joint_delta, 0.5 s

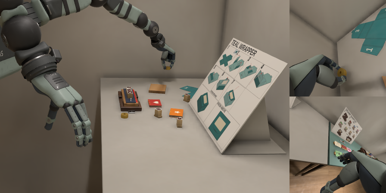R joints 149 65 40 115 69 10 -28, 483 -379 175, 0 0 -100, 94 -34 0, 81, tips 13 -10 103, 18 89 104, 3 90 105, -11 90 102. L joints 120 40 -18 56 3 -20 -1, 545 646 75, -1 0 -100, -71 -71 1, 9, tips 13 -25 104, 13 -56 105, 5 -37 55, -8 -34 50. Torso joints 673. Base. Camera 738 -972 461, -17 93 -31, 98 19 4

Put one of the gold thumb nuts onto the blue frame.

R500500500500500500500500 L716433420829491640427491t501486495i502514496m500500498r500500498 B500500500
